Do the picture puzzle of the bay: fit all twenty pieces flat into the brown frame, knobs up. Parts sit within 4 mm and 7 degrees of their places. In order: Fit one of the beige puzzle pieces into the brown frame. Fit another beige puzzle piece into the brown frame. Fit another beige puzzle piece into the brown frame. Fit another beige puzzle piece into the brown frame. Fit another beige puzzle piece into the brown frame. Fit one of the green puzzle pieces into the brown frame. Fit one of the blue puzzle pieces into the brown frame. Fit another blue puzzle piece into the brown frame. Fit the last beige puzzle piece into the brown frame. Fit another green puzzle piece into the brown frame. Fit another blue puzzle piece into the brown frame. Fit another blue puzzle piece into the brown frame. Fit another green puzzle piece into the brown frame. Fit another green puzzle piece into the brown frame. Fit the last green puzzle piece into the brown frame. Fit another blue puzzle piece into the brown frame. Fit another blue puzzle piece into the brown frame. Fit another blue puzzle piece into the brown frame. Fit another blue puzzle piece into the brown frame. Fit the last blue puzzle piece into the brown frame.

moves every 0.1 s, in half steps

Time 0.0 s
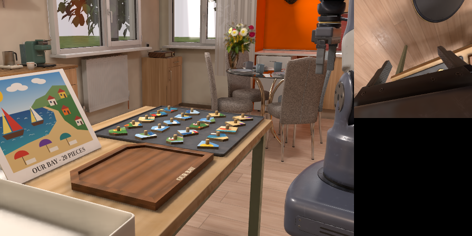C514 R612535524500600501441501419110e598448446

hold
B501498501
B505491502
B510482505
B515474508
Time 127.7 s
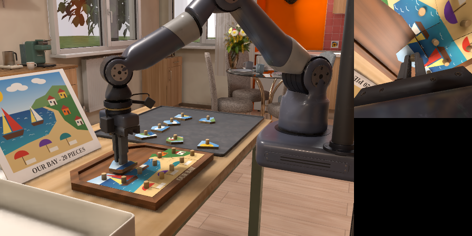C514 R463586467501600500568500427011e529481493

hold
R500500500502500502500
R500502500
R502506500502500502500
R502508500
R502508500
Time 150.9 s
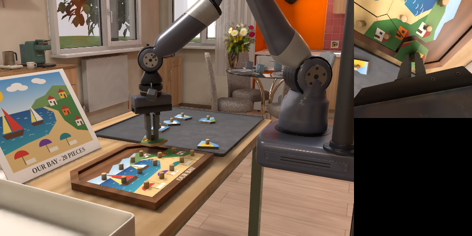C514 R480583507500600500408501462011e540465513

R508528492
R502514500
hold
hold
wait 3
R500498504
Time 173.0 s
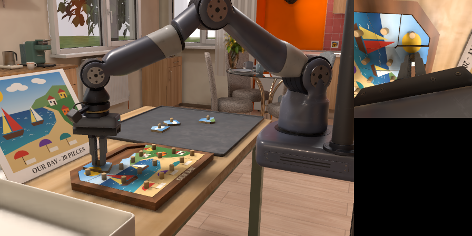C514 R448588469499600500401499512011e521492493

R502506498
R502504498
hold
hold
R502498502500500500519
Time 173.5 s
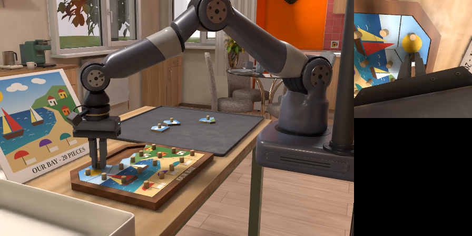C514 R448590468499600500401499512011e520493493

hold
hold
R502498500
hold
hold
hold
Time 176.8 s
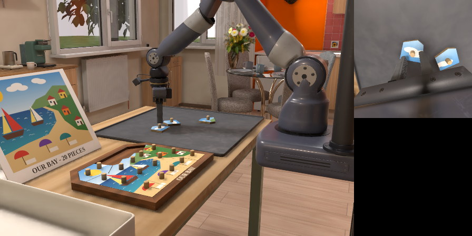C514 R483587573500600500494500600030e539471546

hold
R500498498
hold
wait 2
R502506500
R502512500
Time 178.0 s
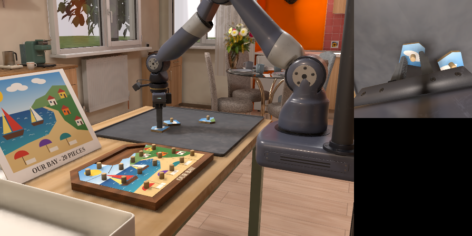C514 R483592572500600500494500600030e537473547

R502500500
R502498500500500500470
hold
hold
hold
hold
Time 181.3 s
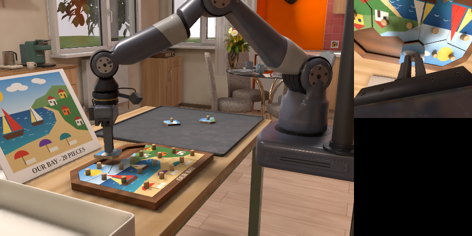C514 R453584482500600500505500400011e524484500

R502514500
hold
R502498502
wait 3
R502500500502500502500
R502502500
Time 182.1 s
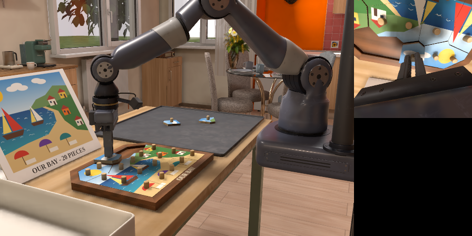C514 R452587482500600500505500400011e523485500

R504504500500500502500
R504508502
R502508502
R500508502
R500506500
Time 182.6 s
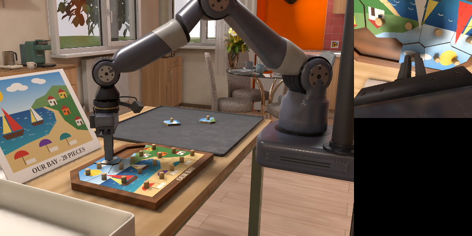C514 R452589482499600500505500400011e523486500

R502504500
hold
hold
R502498500500500500519
hold
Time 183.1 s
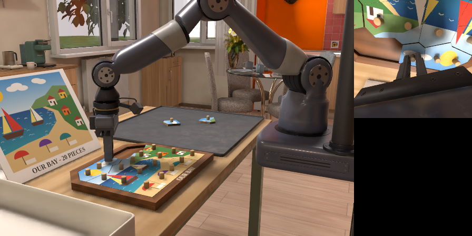C514 R452590481499600500505500400014e523486500

hold
hold
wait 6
R504498502
hold
R502498502
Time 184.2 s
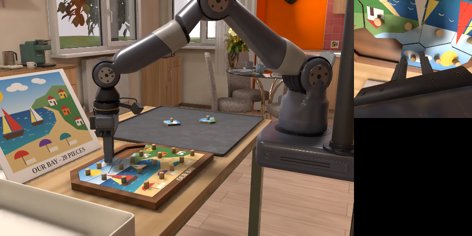C514 R453590482499600500505500400030e523486500

hold
hold
R502482500
R506466506500502500500
R516460537500514500500
R528464574500530500500
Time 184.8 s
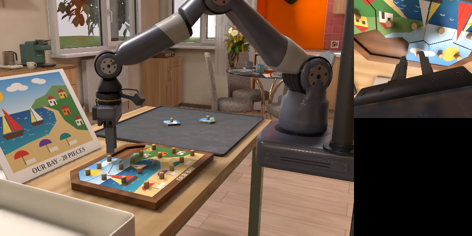C514 R455583487499600500498500400030e525482502

R537476602500542500500
R544492616500550500500
R548498623500552500500
R548498621500552500500
R548498625500552498500
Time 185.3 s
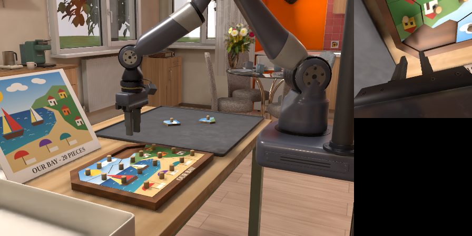C514 R467582519499600500452499412030e533471517

R548498625500552498500
R546498622500552500500
R548498623500552500500
R546498620502550500500
R548500625502552498500
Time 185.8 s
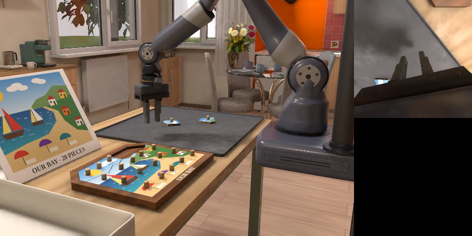C514 R479582553499600500416499446030e540467534

R546500622500552498500
R546498622500552500500
R546498618502550500500
R544500614502548498500
R537508600502540498500
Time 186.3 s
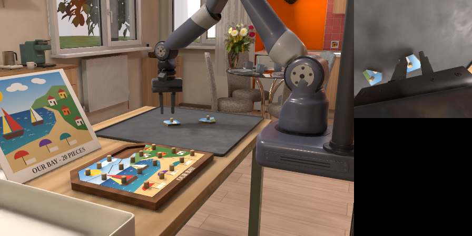C514 R491582586500600500400500491030e545468550

R528516578502532500500
R518522545500520500500
R509522518500508500500
R502512504
R502504500
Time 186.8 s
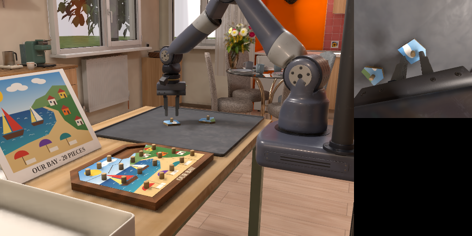C514 R494587595500600500400500503030e545472557

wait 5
R500498498
hold
R502500498
hold
hold
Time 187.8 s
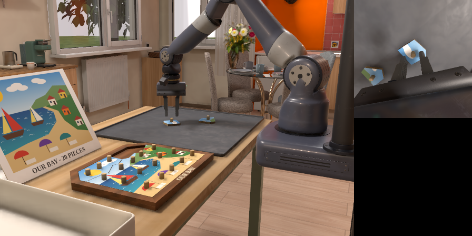C514 R494587594500600500400500503030e545472557

R502504500
R502512500
R502518500
R502518500
R502514498
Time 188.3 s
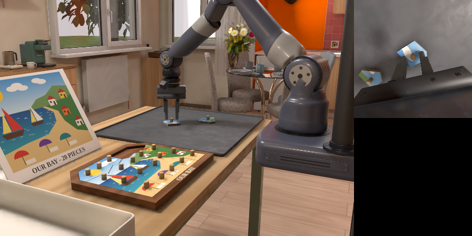C514 R494591594500600500400500503030e543474558

R502508498
R500504500
hold
R502498500
R502498498500500500470
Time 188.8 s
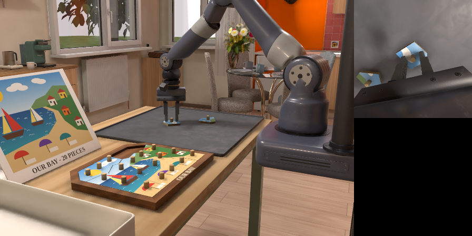C514 R494592594500600500400500503030e543474558

hold
R502498500
hold
hold
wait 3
R502484500
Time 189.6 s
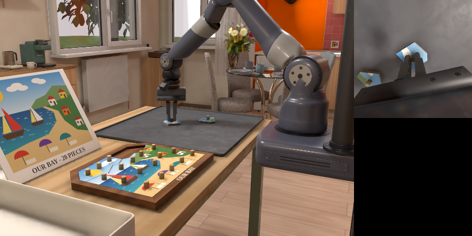C514 R494592594500600500400500503011e543474558

R500466496500498500500
R495448480500486500500
R486442457500472500500
R476456423500450500500
R467476396500430500500
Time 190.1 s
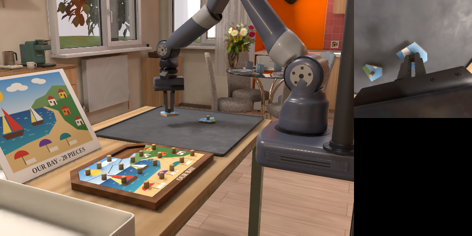C514 R491580585500600500402500481011e546468550

R462490384500422500500
R460496384498422500500
R462498386498422500500
R462498384498420502500
R462498384498422502500
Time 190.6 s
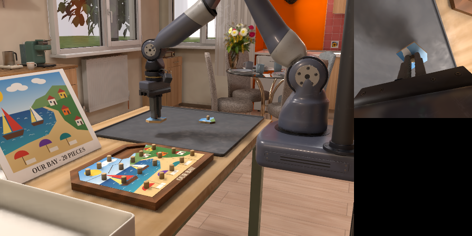C514 R479579553500600501442501418011e541466534

R462500384498422500500
R462500386498422500500
R462498386498422500500
R462498386498422500500
R462500384498422502500
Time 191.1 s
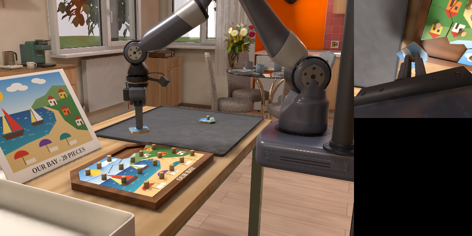C514 R469579523501600500506500400011e535469519

R464500388498424502500
R467504398500430500500
R474518421500444500500
R483530447498462502500
R491532474498480502500
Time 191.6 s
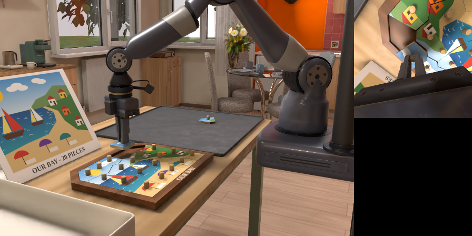C514 R460582497501600501564500423011e529477507

R498524492
R502512500
hold
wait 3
R502498502
R502498504
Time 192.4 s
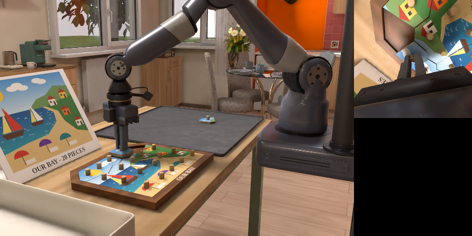C514 R459587494500600500568500427011e527479506

hold
hold
hold
R502500500
R502502500502500502500
R502504500
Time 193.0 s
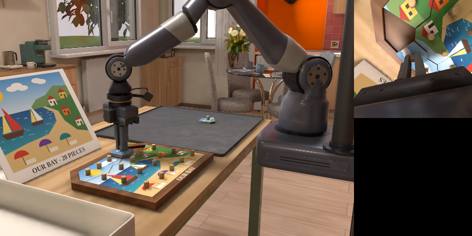C514 R459587494499600501568501427011e527479506

R502506500
R502508502
R502508502
R502506500
R500504500
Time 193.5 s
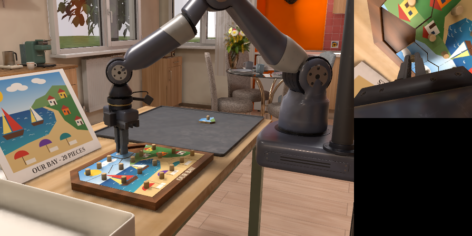C514 R459590495499600501568501427011e526480506

hold
hold
hold
R502498500500500500519
hold
hold
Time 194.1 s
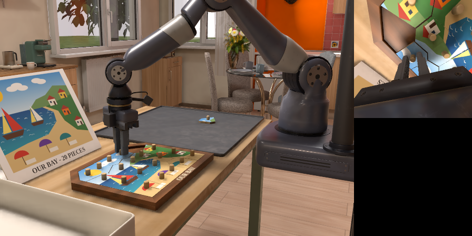C514 R459590494499600501568501427025e526480506

hold
hold
hold
R502482500
R506466506
R522460531500502500500
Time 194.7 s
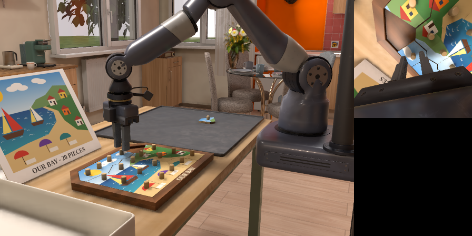C514 R459587495499600501568501427030e527478506

R543464560500506500500
R558476585500510500500
R567490600500512500500
R571498608498514500500
R573498610500514500500
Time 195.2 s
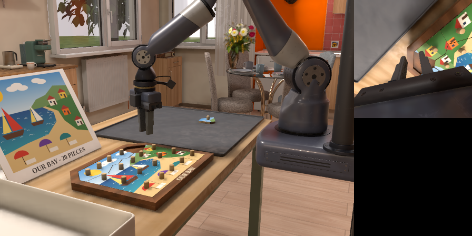C514 R477582521499600500560501420030e538466519

R571498606500512500500
R573498604500512498500
R573498606500512498500
R571498606500512500500
R571498606500512500500
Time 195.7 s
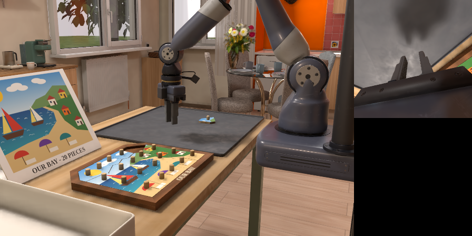C514 R496582551499600500550500413030e549460532

R571498608502512500500
R571500606502512498500
R571500606502512498500
R571498608500514500500
R571498608500514500500
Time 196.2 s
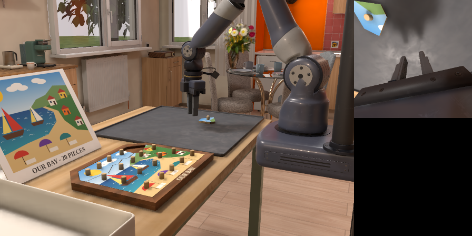C514 R516581580499600499539500408030e559458546

R567500604502512498500
R565502599502510498500
R556508587500510500500
R541516564500508500500
R524522539
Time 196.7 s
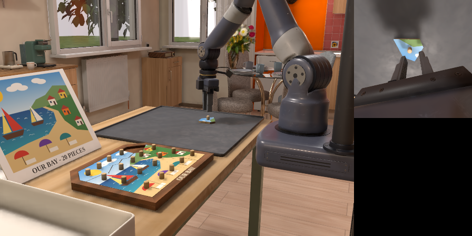C514 R530584602499600499531500405030e565461559

R511524517
R504514504
R500504500
hold
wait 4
R500500498
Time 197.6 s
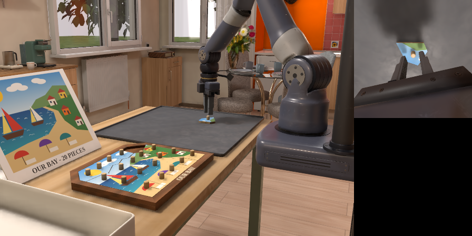C514 R531587604500600500531500405030e564463561

hold
hold
hold
R500506500
R500512500
R500516500
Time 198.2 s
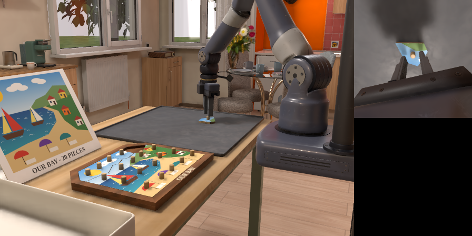C514 R531589603500600500531500405030e563464562

R502518500
R502516498
R502510498
hold
hold
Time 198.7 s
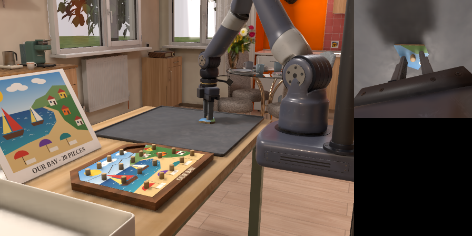C514 R531592603500600500531500405030e562465564

R500498500500502500470
hold
hold
hold
hold
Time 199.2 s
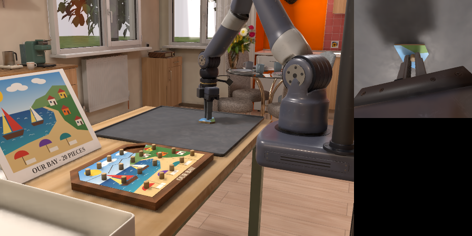C514 R531592603500600500530500405011e562465564

hold
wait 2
R502484500
R498464496
R485446475
R470440450
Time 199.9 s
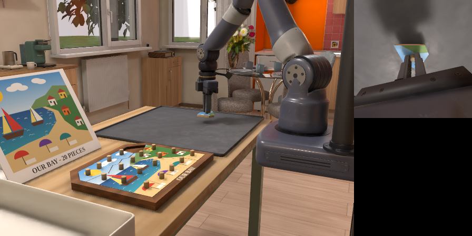C514 R529585601500600500530500405011e564462559

R452454423
R435478401500502500500
R427494390500504500500
R430498388
R429500390498502500500
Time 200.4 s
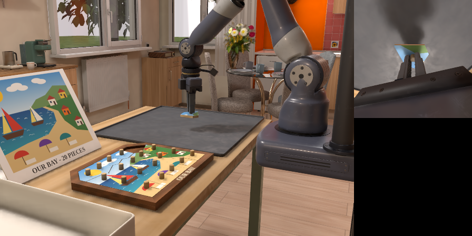C514 R510579572500600501528501404011e559457544

R429500392498504500500
R425500390
R427500390500502502500
R429500390
R429500390498504500500
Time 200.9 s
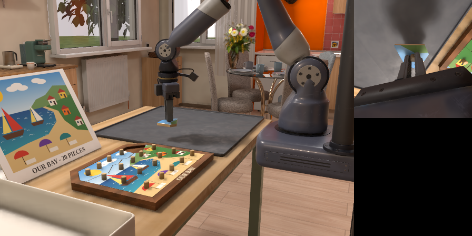C514 R490579542500600501526501403011e549459530

R427500390
R425500390498502502500
R427502394500502502500
R433506398500504500500
R446518417
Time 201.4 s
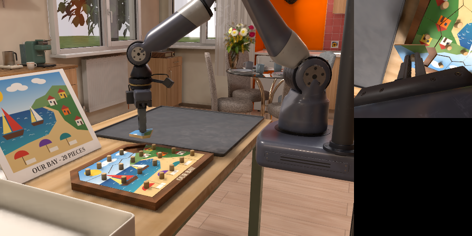C514 R471580513501600501523501403011e538467517

R461528440
R479532471
R494530492
R502516500
hold
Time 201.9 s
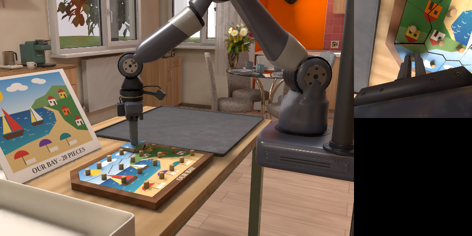C514 R467587507500600500523500403011e531473513

R502498502
hold
hold
hold
R504498502
hold
R504498502
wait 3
R502500502498500502500
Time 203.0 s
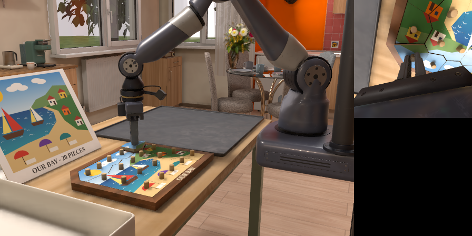C514 R467587507500600500523500403011e531473513

R502502502498500504500
R502504500
R502506500
R502508500498500500500
R502508502
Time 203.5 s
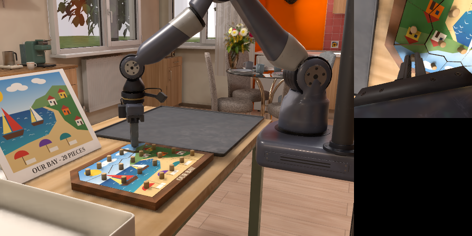C514 R467588507499600499523499403011e531474513

R502508502
hold
R502500500
hold
hold
R502500500500500500519
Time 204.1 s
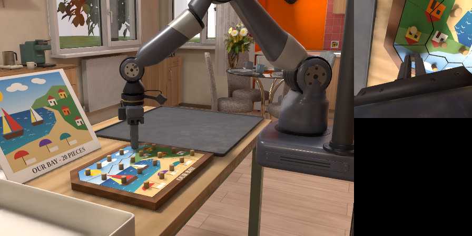C514 R467590507499600499523499403011e530474513

hold
hold
hold
hold
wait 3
R504482502
